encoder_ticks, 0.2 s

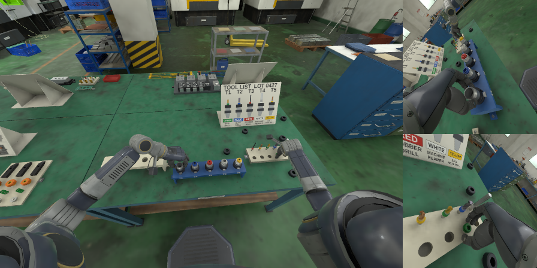R joints 75 40 -75 69 11 -56 51, 494 -511 39, -1 0 -100, 64 -77 -1, 31, tips 15 24 124, 23 70 126, 6 70 126, -10 41 66, -21 39 59. L joints 51 46 -86 95 70 -68 -43, 426 73 131, 0 0 -100, -18 98 0, 23, tips 15 -28 124, 23 -67 125, 6 -66 125, -10 -43 56, -22 -42 51. Torso joints 734. Base. Camera 111 -8 741, 64 -6 -77, -9 -100 0
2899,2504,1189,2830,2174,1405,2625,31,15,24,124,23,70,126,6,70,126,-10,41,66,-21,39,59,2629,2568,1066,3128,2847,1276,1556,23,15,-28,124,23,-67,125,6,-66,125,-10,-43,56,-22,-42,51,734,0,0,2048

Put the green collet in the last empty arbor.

2899,2503,1189,2829,2174,1406,2625,31,15,24,124,23,70,126,6,70,126,-10,41,66,-21,39,60,2631,2561,1061,3121,2843,1281,1548,8,18,-53,115,21,-54,121,6,-54,120,-10,-42,56,-22,-42,51,734,0,0,2048
